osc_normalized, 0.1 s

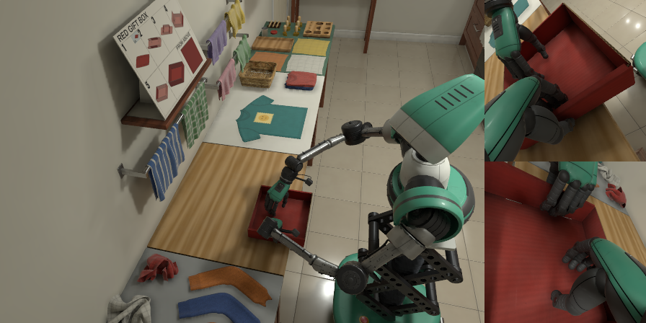R 541 -20 17, 0 0 -100, 52 85 0, 48, tips 16 20 123, 21 85 125, 4 81 125, -12 85 122, -27 87 109. L 522 146 22, 0 4 -100, 0 100 4, 14, tips 16 -39 123, 22 -67 124, 4 -68 124, -12 -67 121, -27 -68 109. Base. Camera 359 1027 1303, 23 -70 -68, -96 -26 -6

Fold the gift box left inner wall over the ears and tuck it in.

[0.000, 0.000, 0.000, 0.000, 0.000, 0.000, -0.21, 0.000, 0.000, 0.000, 0.000, 0.000, 0.000, 0.000, 0.000, 0.000, 0.000, 0.000, 0.000, 0.000, 0.000, 0.000, 0.000, 0.000, 0.000, 0.000, 0.000, 0.000, 0.99, 0.000, 0.000, 0.000, 0.000, 0.000, 0.000, 0.000, 0.000, 0.000, 0.000, 0.000, 0.000, 0.000, 0.000, 0.000, 0.000, 0.000, 0.000]
